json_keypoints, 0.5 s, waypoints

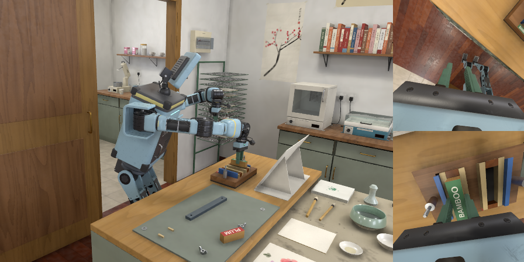R 555 25 91, 0 -12 -99, -35 -93 11, 28. L 341 307 241, 0 0 -100, 1 -100 0, 30. Base. Camera 717 -1746 742, -23 94 -26, 97 25 4
{"right": {"points": [555.3, 39.8, 210.0, 563.6, 47.7, 88.1, 546.5, 2.8, 93.6]}, "left": {"points": [341.9, 306.6, 360.6, 341.7, 281.9, 240.5, 341.2, 331.9, 240.6]}, "base": [0.0, 0.0, 0.000]}

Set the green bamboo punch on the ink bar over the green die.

{"right": {"points": [554.2, 42.0, 207.5, 561.2, 46.3, 86.1, 546.8, 8.6, 90.7]}, "left": {"points": [341.8, 306.6, 360.7, 341.6, 281.8, 240.6, 341.2, 331.8, 240.7]}}
